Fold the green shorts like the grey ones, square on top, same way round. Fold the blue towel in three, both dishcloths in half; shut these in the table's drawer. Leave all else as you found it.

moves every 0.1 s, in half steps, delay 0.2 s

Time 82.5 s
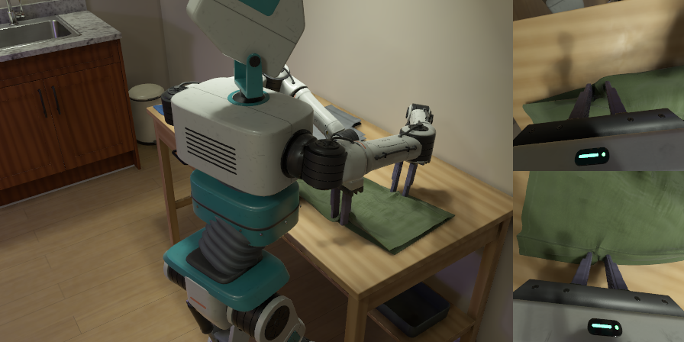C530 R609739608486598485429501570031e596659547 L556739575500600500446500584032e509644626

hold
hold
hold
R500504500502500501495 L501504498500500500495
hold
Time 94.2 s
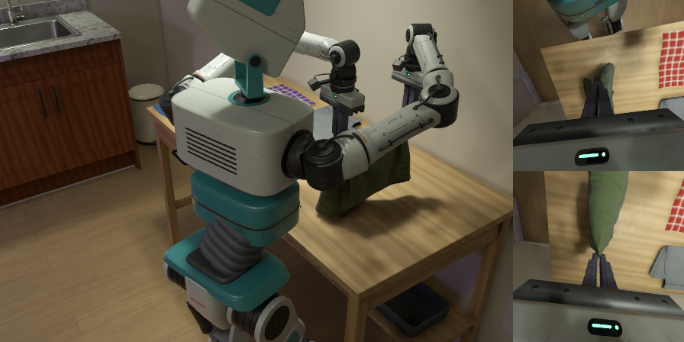C530 R607675607500600500448500586006e602627535 L551674574501600501449500586004e499613626

R495468496501518498500 L475468529499518502500
R491486495501524498500e499482491 L470486542499524502500
R490496492500528500500e499478485 L467496550499526502500
R488496491500528500500e500484483 L465498549499528502500
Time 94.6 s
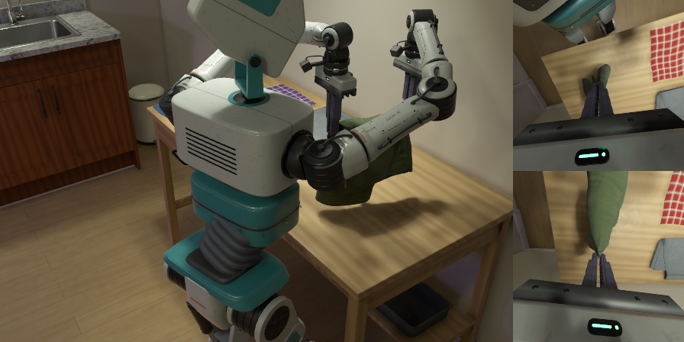C530 R606666606500600500459500591006e600623536 L547666579501600500459500591004e494610630

R488496491500526500500 L468496548499528502500
R489496490500526500500 L468496548499526502500
R485498488500528500500 L471498549501526503500
R483500489500528500500 L474498548502526501500
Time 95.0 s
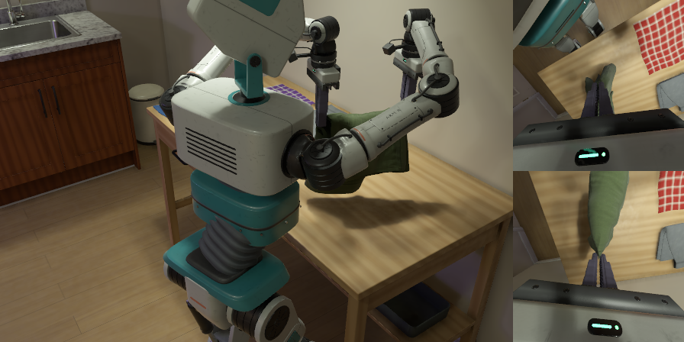C530 R603665604500600500477500597006e600619533 L540665590500600499478501598004e486612639

R480500491500526500500 L476500549502526501500e459500525
R478500490500526500500 L475500551500528500500e454492522
R479500488500528500500 L475498551499528502500e458502523
R479500488498528499500 L478498549499526502500e463508521
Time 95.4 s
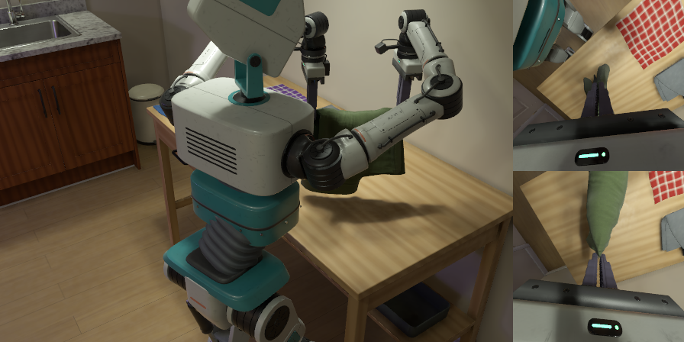C530 R599665602500600500497500600006e601619530 L534665601500600500498500600004e478615646

R476500489498528499500 L482500549502526501500e464502517
R474500490500526500500 L482500549502526501500e463498514
R472500490500526500500 L485498548502526501500e465502513
R470500489500528500500 L487498548500526500500e470508512
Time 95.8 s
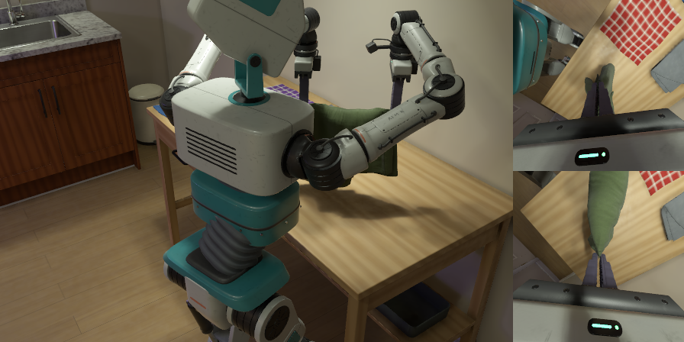C530 R593665599500600500520500598006e601618527 L529665613500600500520500598004e467615651

R469500491500528500500 L487498548500528500500e469502510
R469500491500526500500 L485500548502528501500e468496507
R467500492499526502500 L489500547502526501500e474500508
R462500493499528502500 L492500546502526501500e480508508
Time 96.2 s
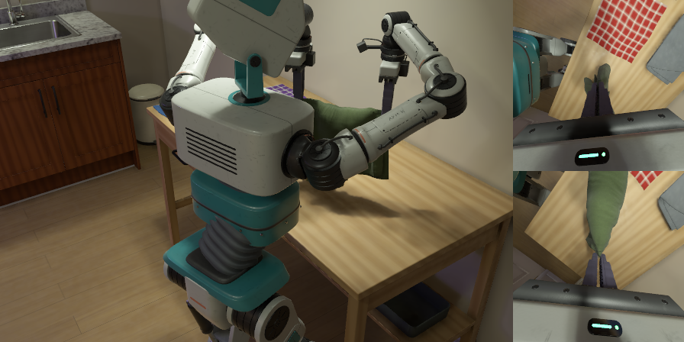C530 R587665598500600500537499593006e601617526 L527665622500600499537500593004e461616653

R462500493498528499500 L494500547499526502500e482502504
R462500493498526499500 L494498545500526500500e478494501
R460500494500526500500 L495498543502526501500e482498502
R464500493500524500500 L494498540502526501500
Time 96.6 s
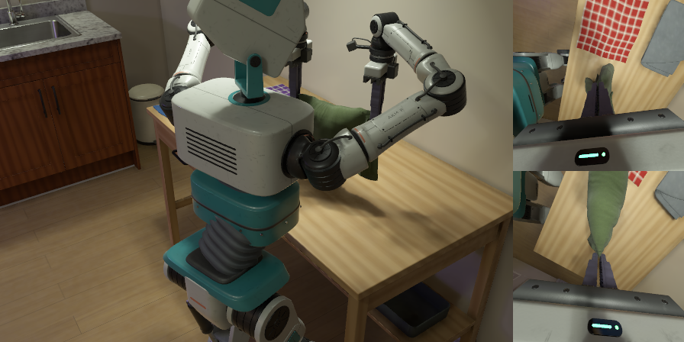C530 R579665596500600500555500584006e601615526 L525665632500600499555501584004e456617655

R478498496499516502500 L495500526500516500500
L498500510
R501500498500500500495
hold
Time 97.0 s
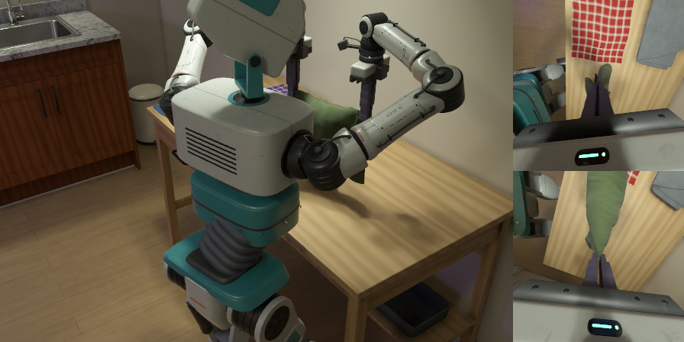C530 R573665595500600500567500575005e600613526 L524665639500600499566501575004e453618655

hold
hold
hold
hold
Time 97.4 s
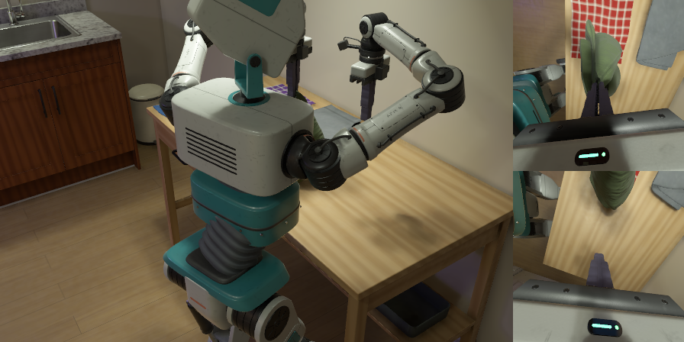C530 R573665595500600500566500575000e600613526 L524665639500600500566500575004e453618655

hold
L500500500500500500500
hold
hold
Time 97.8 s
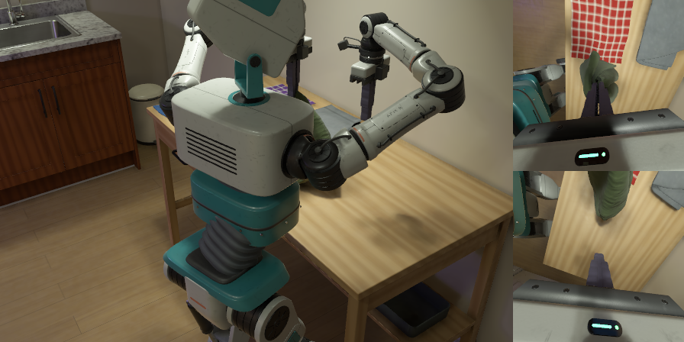C530 R573665595500600500566500575000e600613526 L524665639500600500566500575004e453618655

hold
hold
hold
hold
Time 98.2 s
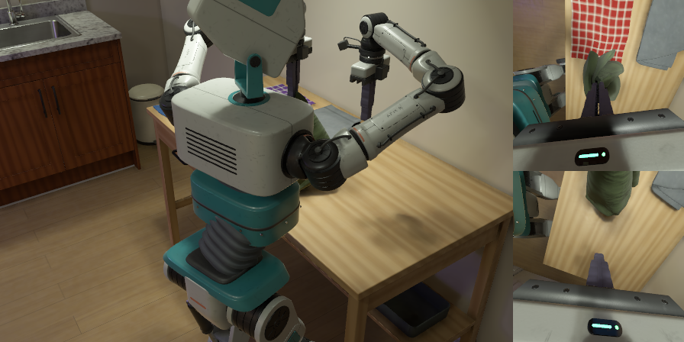C530 R573665595500600500566500575000e600613526 L524666639500600500566500575004e453618655

hold
hold
hold
hold
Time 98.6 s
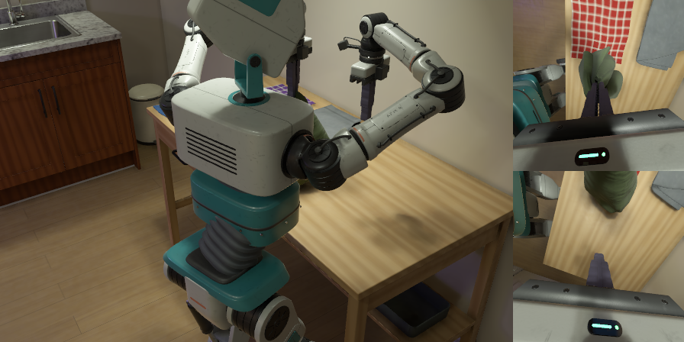C530 R573665595500600500566500575000e600613526 L524666639500600500566500575004e453618655

hold
hold
hold
hold
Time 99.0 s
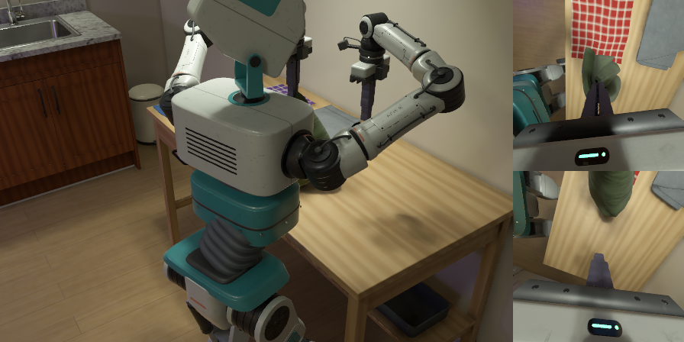C530 R573665595500600500566500575000e600613526 L524666639500600500566500575004e453618655

hold
hold
hold
hold
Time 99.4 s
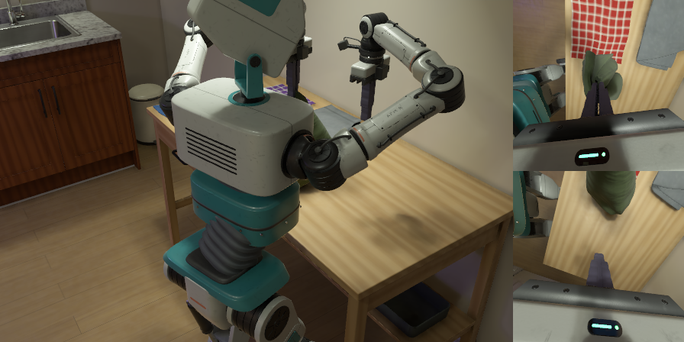C530 R573665595500600500566500575000e600613526 L524666639500600500566500575004e453618655

hold
hold
hold
hold
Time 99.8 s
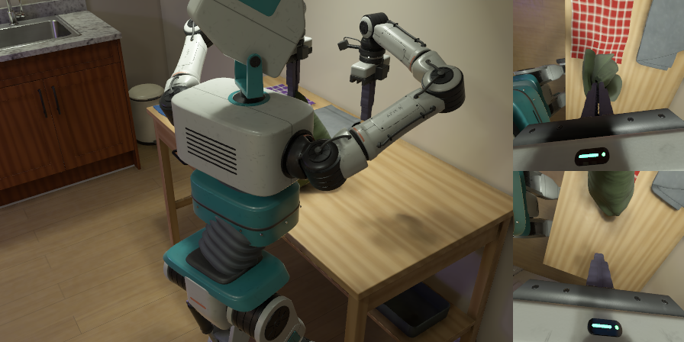C530 R573665595500600500566500575000e600613526 L524666639500600500566500575004e453618655

hold
hold
hold
hold
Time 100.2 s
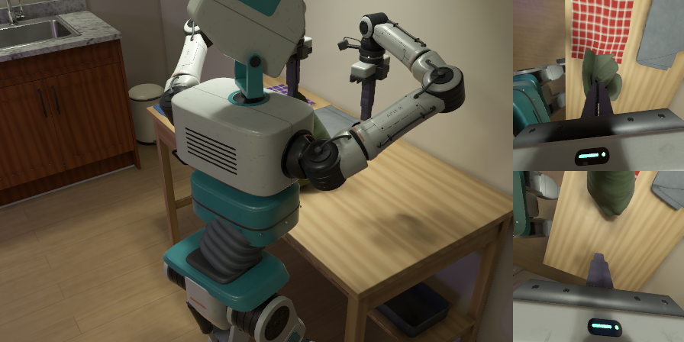C530 R573665595500600500566500575000e600613526 L524666639500600500566500575004e453618655

hold
hold
hold
hold
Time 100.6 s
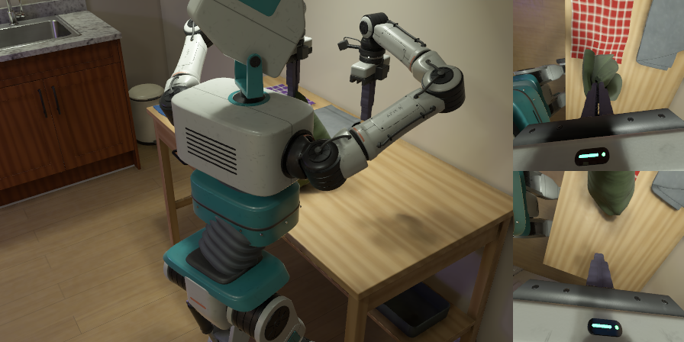C530 R573665595500600500566500575000e600613526 L524666639500600500566500575004e453618655

hold
hold
hold
hold
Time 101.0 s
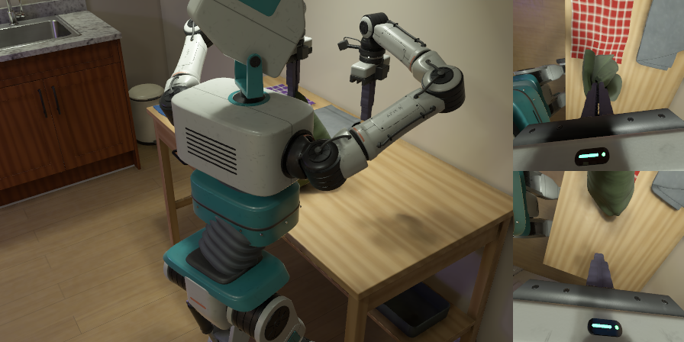C530 R573665595500600500566500575000e600613526 L524666639500600500566500575004e453618655

hold
hold
hold
hold
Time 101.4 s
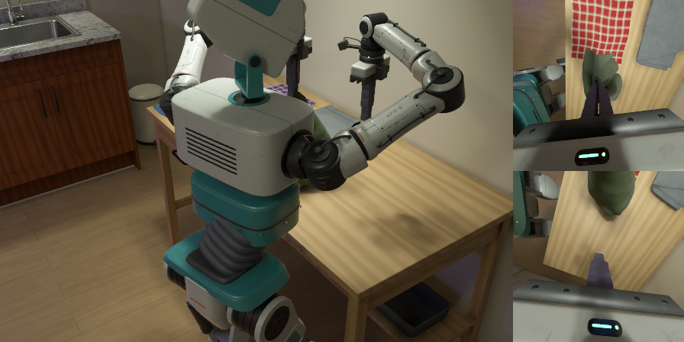C530 R573665595500600500566500575000e600613526 L524666639500600500566500575004e453618655

hold
hold
hold
hold
hold
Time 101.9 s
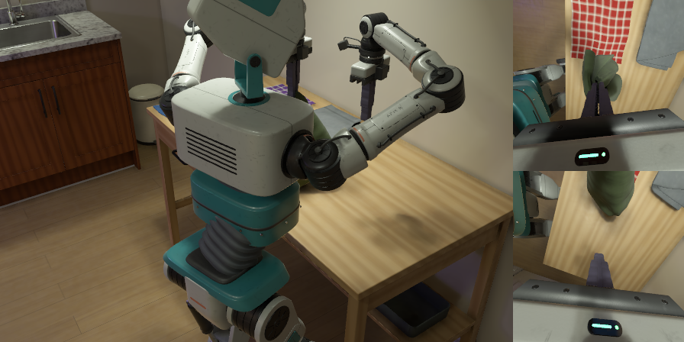C530 R573665595500600500566500575000e600613526 L524666639500600500566500575004e453618655

hold
hold
hold
R506502489505500504510 L504482495500504500500e501482492
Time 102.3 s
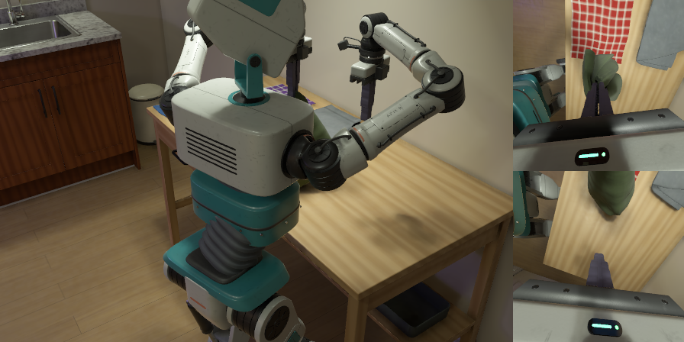C530 R573665595500600500566500575000e600613526 L524666639500600500566500575004e453618655

R510504478511502506513 L507466492500506500500e504466484
R512504472514502509500 L510456489500506500500e508466484
R513502475514502509511 L510458491500506500500e509468482
R513504477512502509500 L507460492501508498500e508472484
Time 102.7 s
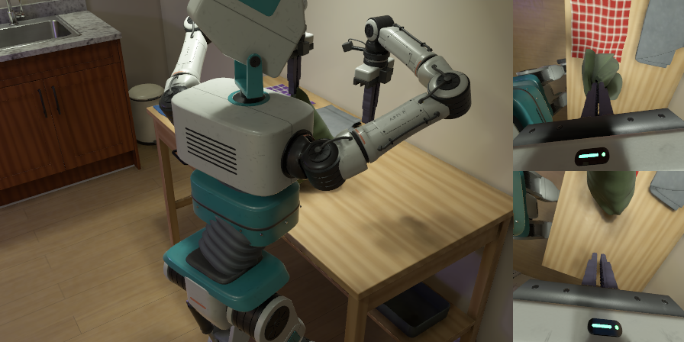C530 R575666592497600505567498574013e602615521 L525661638500600500568501573004e454614654

R511506476512502509507 L507460492501508498500e509472482
R509508476514502509500 L510468489500514500500e510476484
R507514475515504512506 L513476488500522500500e512480485
R506516477515506512500 L511480487500526500500e511484487
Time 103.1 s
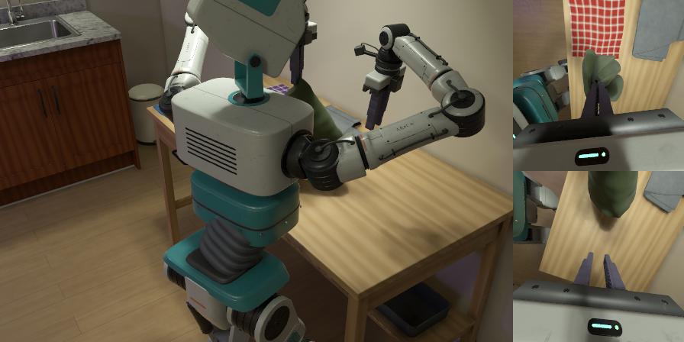C530 R577667587491598515568495573026e606619509 L527652636500600500572500569004e456608650

R506516479513506511506 L510480489500524500500e511484487
R506516477513506511500 L510482489500524500500e511484487
R506516477515506512507 L513480488500526500500e510482484
R506516477515506512500 L513480488500526500500e512486485
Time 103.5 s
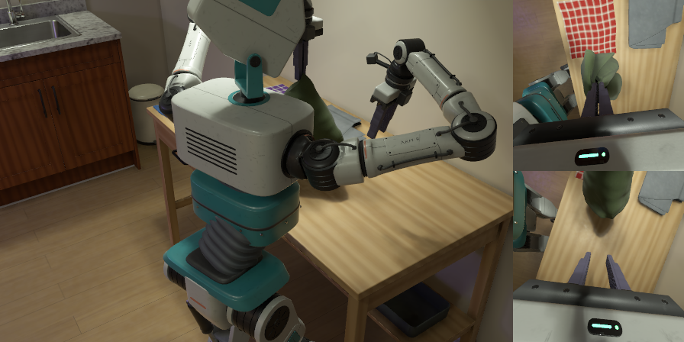C530 R579670582483595526572494569038e608626496 L529648634500600500583500555004e458604647

R506516477512506513506 L511480487500524500500e513492488
R506514477512506513500 L510480489500524500500e511488487
R506514479513506511504 L510482489500526500500e508482484
R502516484514504509500 L510488489500526500500e507488488
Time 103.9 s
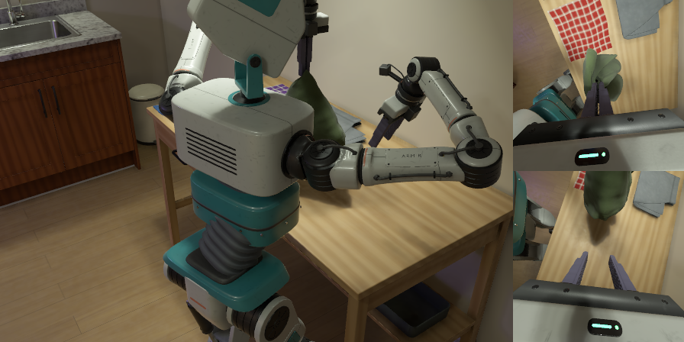C530 R580674577476590537575493565051e607634482 L532644631500600500592500538004e461601644

R498516489512502509503 L508494490501526498500e508498495
R496516492509502510500 L508498490500528500500e509502499
R496516494509502510504 L508498490500528500500e511502498
R496516494509502510500 L508498490500526500500e507494492
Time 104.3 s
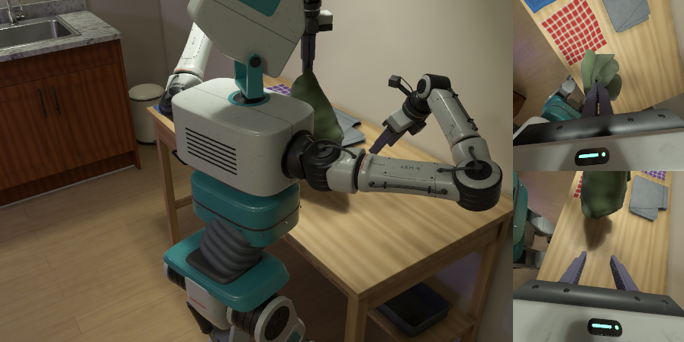C530 R580677573470583547578493562058e603640469 L534642628500600500599500516004e464599642

R496516492509502510503 L508498490500526500500e502488488
R498516493510502508500 L508496490498528499500e505492491
R496516492510502508504 L508496490498528499500
R496516494509502510500 L508498490500526500500
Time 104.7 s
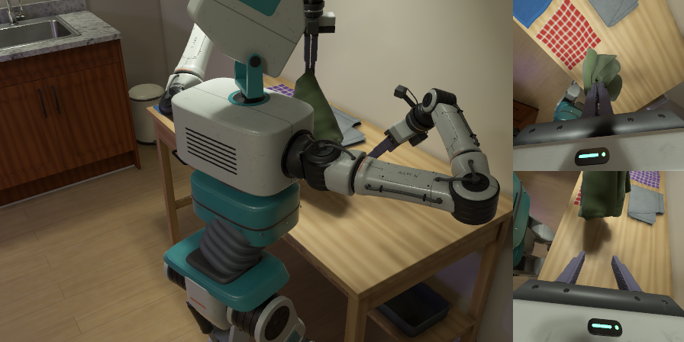C530 R580681572465578552579494561065e600643464 L536642627500600500600500499004e465597640

R496516494509502510503 L508498490500526500500
R496516492511502510500 L508498490500528500500
R496514492512502509504 L508498490500528500500
R496514492510502508500 L508498490500526500500
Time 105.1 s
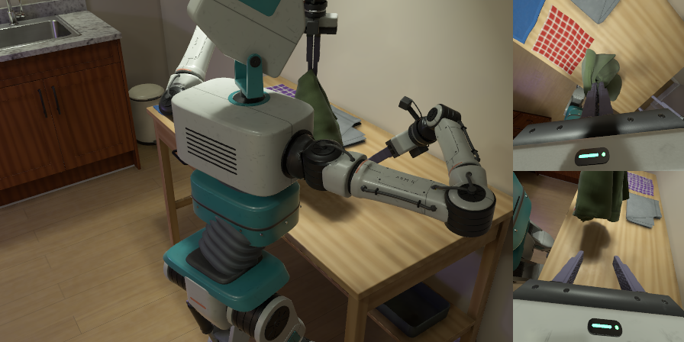C530 R579684571461571559581495559072e596645458 L538642624500600500598500478004e467598640

R496516492509504510503 L508498490500526500500e505494491
R498516493509504510500 L508498490500528500500e506492489
R496516492509502510503 L508496490500528500500e508498495
R498514493510502508500 L508498490500528500500e511502498
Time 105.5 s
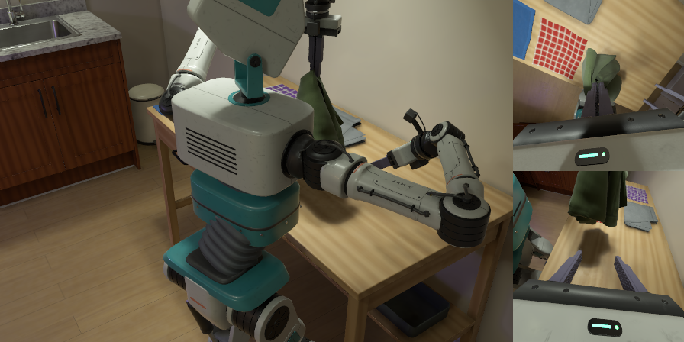C530 R578688569457562565582497557079e591647451 L540642622500600500590500456004e470598638

R498514493510502508504 L508498490500526500500e510502497
R496514492509502510500 L506498489500526500500e507496492
R498516493509502510504 L508496490500528500500e503488486
R498516493510502508500 L508496490500528500500e507492488
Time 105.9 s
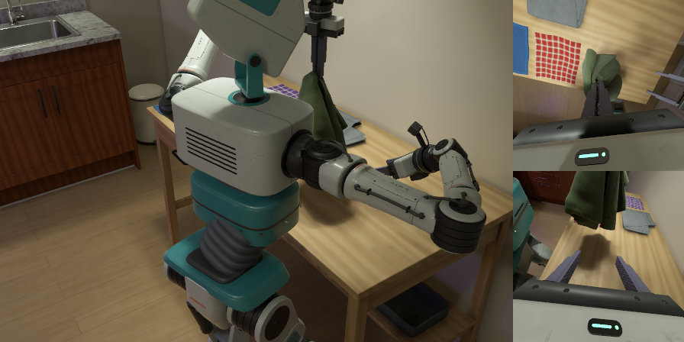C530 R578691568455555570583498555086e588648449 L541642620500600500581500441004e472598638

R498514493510502508500 L508498490500524500500e508500495
R498508495 L504498495500516500500e505502498
L501498498
R500500500500500500500
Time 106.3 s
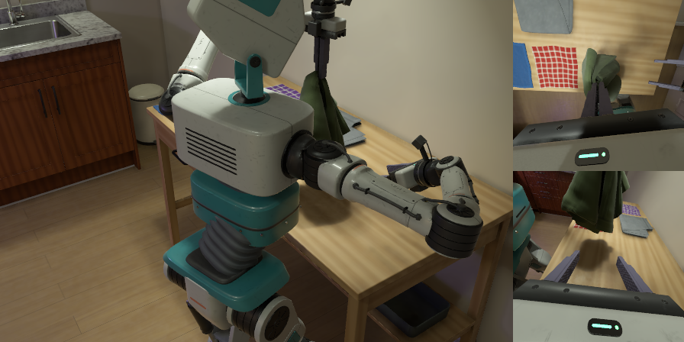C530 R577694566452547574584500554090e586648446 L543641618500600500568500427004e473597636

R500500500
hold
hold
hold
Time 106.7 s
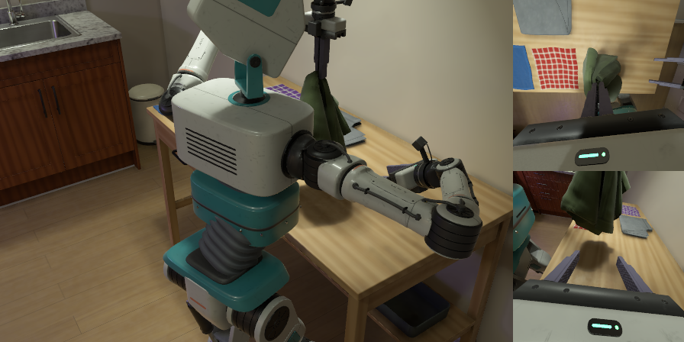C530 R577694566452547574584500554090e586648446 L543641618500600500567500426004e473597636

hold
hold
hold
hold
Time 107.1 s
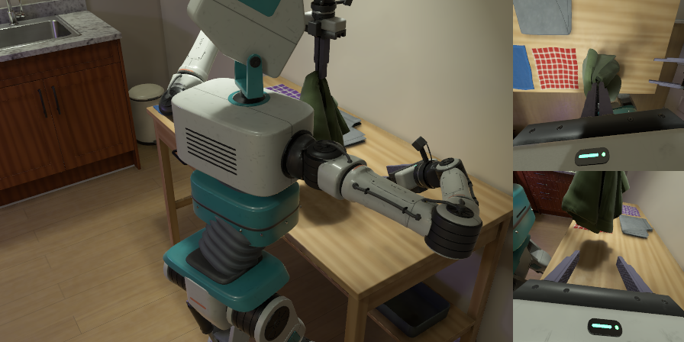C530 R577694566452547574584500554090e586648446 L543641618500600500567500426004e473597636

hold
hold
hold
hold
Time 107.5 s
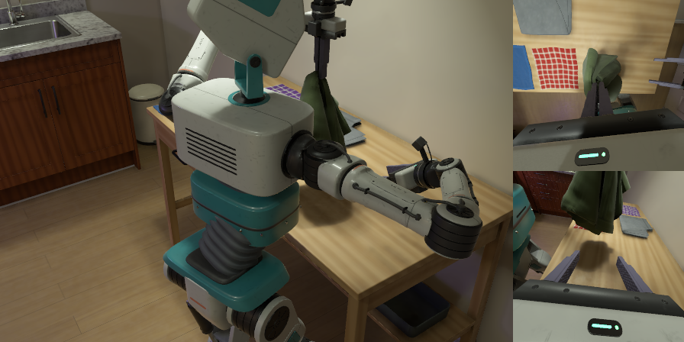C530 R577694566452547574584500554090e586648446 L543641618500600500567500426004e473597636

hold
hold
hold
hold
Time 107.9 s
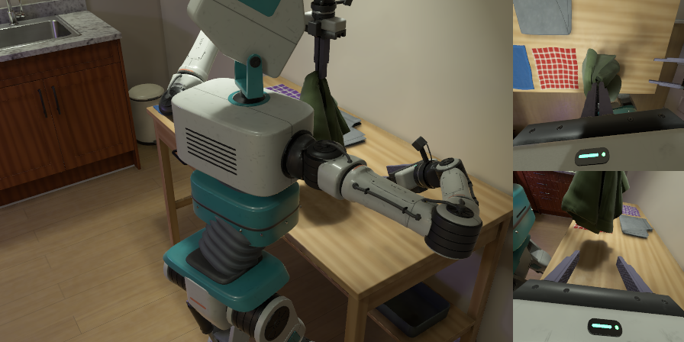C530 R577694566452547574584500554090e586648446 L543641618500600500567500426004e473597636

hold
hold
hold
hold
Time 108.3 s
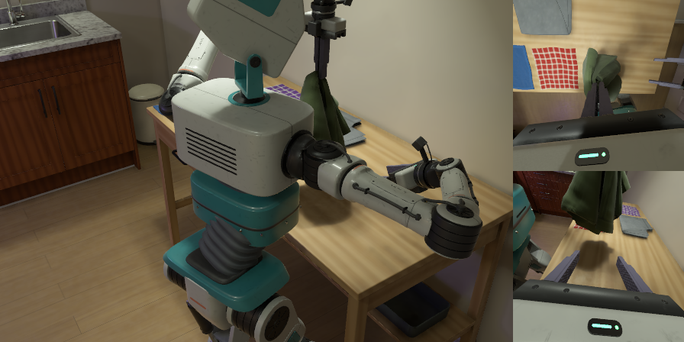C530 R577694566452547574584500554090e586648446 L543641618500600500567500426004e473597636

hold
hold
hold
hold
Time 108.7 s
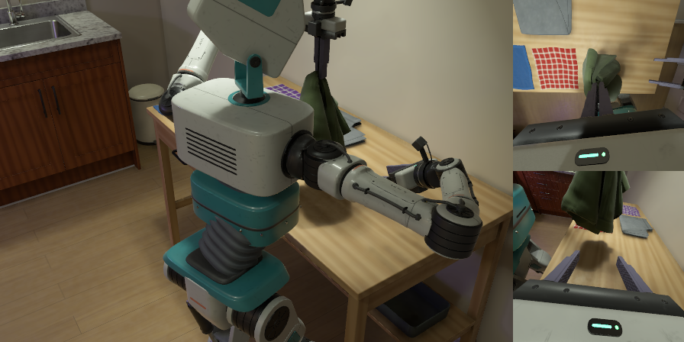C530 R577694566452547574584500554090e586648446 L543641618500600500567500426004e473597636

hold
R497496509502502501495 L500498500500494500500
R495492519502502501490 L500498500500488500500
R494492523501502503500 L500498500500486500500
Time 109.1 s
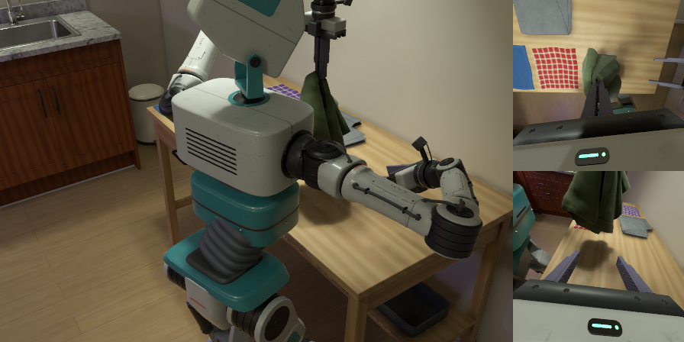C530 R577694566453547575584500554090e586648446 L543641618500600500568500427004e473597636

R494492523502504501486 L500500500500488500500
R494492523502504501500 L500500500500488500500
R492492523502502501495 L500498500500486500500
R494492523502502501500 L500498500500486500500
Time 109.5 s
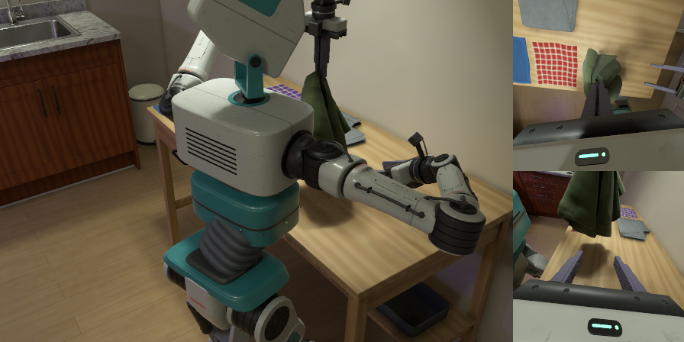C530 R576692571454546576586500552076e588648448 L543642618500600500575500434004e473597635

R494492521502504501495 L501498498498486499500
R494492521 L499498497498486499500
R494492523502502501496 L498498499500486500500
R494492523502502501500 L499498502500486500500
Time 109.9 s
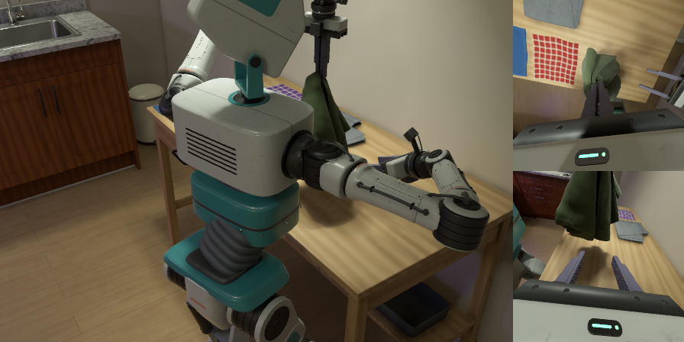C530 R574690576455544578587500550066e590648451 L543641618500600500582500442004e473596635

R494492523502504501495 L500498500499486502500
R494492523502504501500 L500498500499486502500
R494492521502502501496 L500500500500486500500
R494492521502502501500 L500498500501486498500
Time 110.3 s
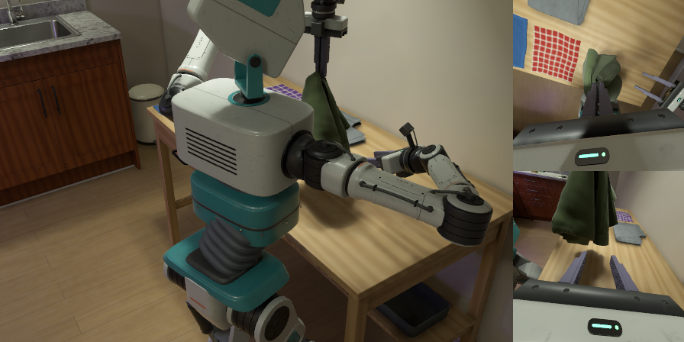C530 R573689582457543579588500548057e593648454 L543641618500600500587500451004e473596635

R494492523502504501495 L500498500500486500500
R494492523502504501500 L500498500500486500500
R494492523502502501495 L500498500500486500500
R494492523502502501500 L498498499500486500500e496492494
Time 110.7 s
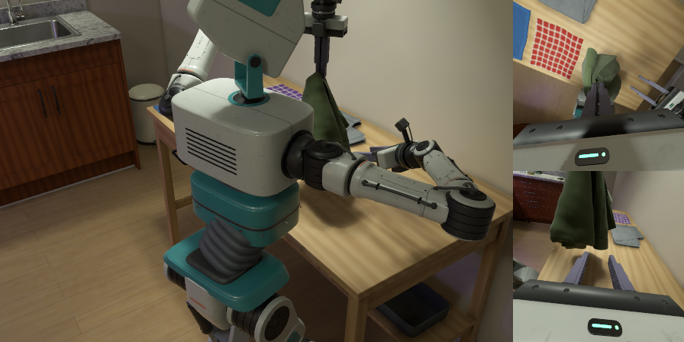C530 R571687587458542581589500546048e597648458 L543641618500600500592500462004e472595634

R494492521502504501500 L498498499500488500500
R496496511 L501498498500492500500
R499498504
hold
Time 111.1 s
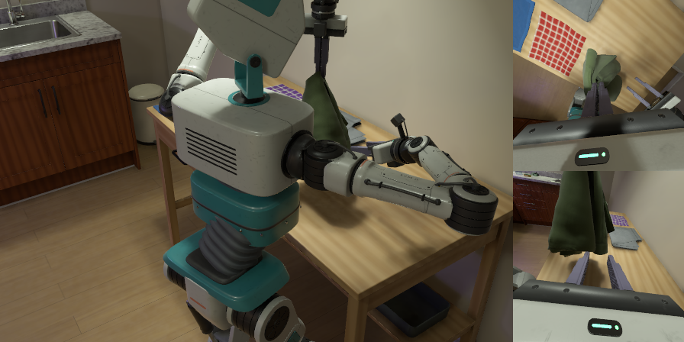C530 R570685591459541582590500545043e599647461 L543641618500600500595500469004e472594633

hold
hold
hold
hold
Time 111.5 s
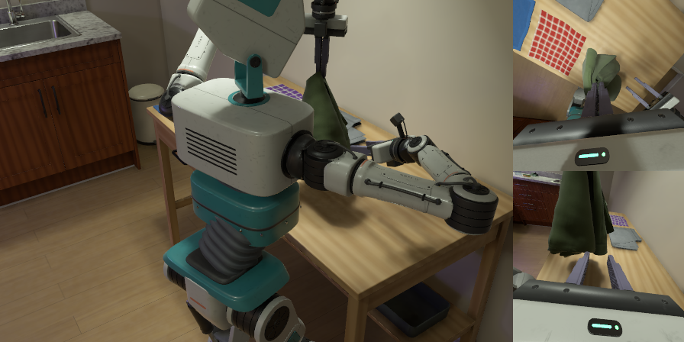C530 R570685591460541582590500544043e599647462 L543641618500600500595500470004e472594633

hold
hold
hold
hold
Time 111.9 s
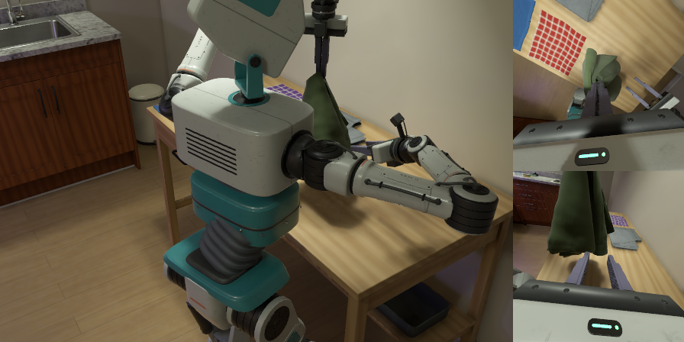C530 R570685591460541582590500544043e599647462 L543641618500600500595500470004e472594633

hold
hold
hold
L500500500
hold
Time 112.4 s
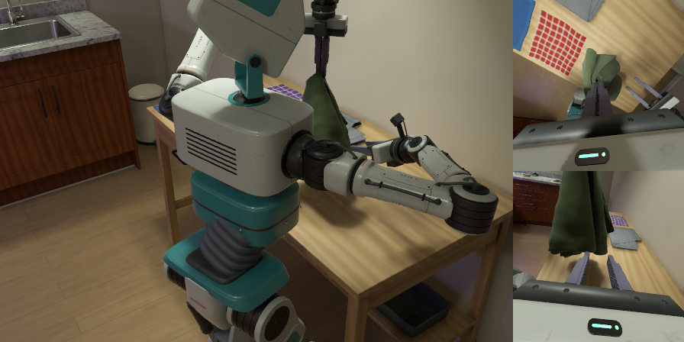C530 R570685591460541582590500544043e599647462 L543641618500600500595500470004e472594633

hold
hold
hold
hold
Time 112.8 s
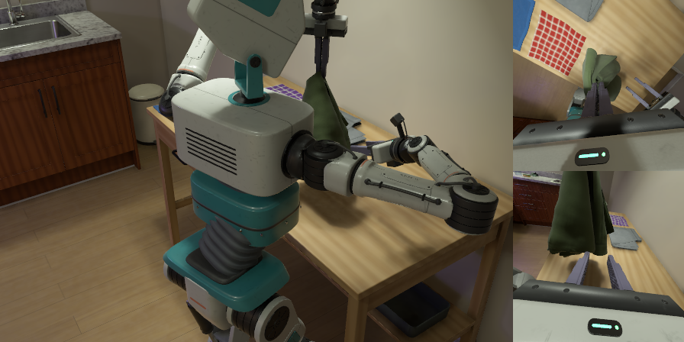C530 R570685591460541582590500544043e599647462 L543641618500600500595500470004e472594633

R504504512500490500506
R508508524500480500512
R509508529500476500500
R509506529500476500518
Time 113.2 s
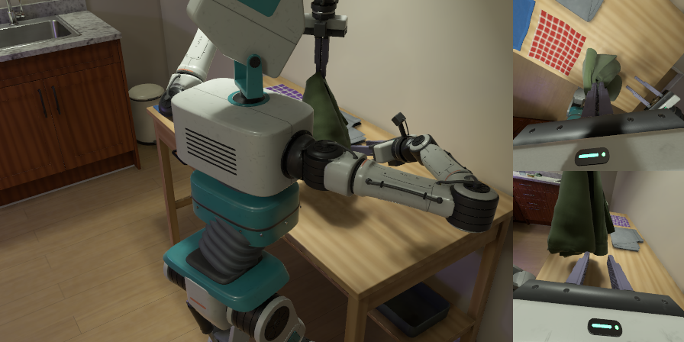C530 R571686593455541580587500549043e600647463 L543641618500600500595500470004e472594633

R509506529500476500500e527502561
R509508529500476500507e524500562
R509508529500476500500e520508563
R508508526500478500500e516516561
